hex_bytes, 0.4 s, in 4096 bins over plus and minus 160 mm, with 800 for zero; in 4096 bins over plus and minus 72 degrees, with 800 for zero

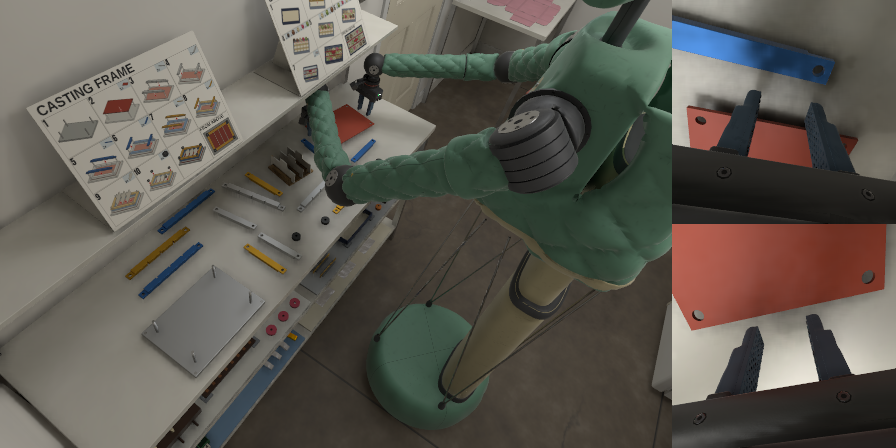R 256 1175 1574, -4 100 -4, -70 0 71, 39. L 52 1176 1377, 4 100 4, -70 0 71, 41. Base. Camera 2027, 9 78 62, 99 -12 0

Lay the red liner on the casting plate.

855803864807804804A447A97FF860800800800A12800800800
